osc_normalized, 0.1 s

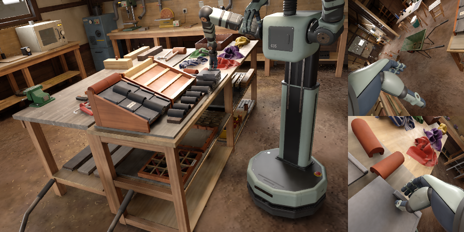R 57 -608 891, 30 -1 -95, -86 -43 -27, 24, tips 13 20 105, 18 58 105, 3 57 105, -10 58 102. L 519 118 1313, 0 0 -100, -100 0 0, 81, tips 13 10 103, 18 -89 104, 3 -89 105, -11 -90 102. Base. Camera 1429 808 1516, -51 -74 -44, -78 61 -14

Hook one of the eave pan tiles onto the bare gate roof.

[0.000, 0.000, 0.000, 0.000, 0.000, 0.000, 0.52, -0.003, 0.029, 0.005, 0.000, -0.020, 0.000, 0.000, -0.020, 0.000, 0.000, -0.025, 0.000, 0.000, 0.000, 0.000, 0.000, 0.000, 0.000, -1.00, 0.000, 0.000, 0.000, 0.000, 0.000, 0.000, 0.000, 0.000, 0.000, 0.000, 0.000, 0.000, 0.000, 0.000, 0.000]
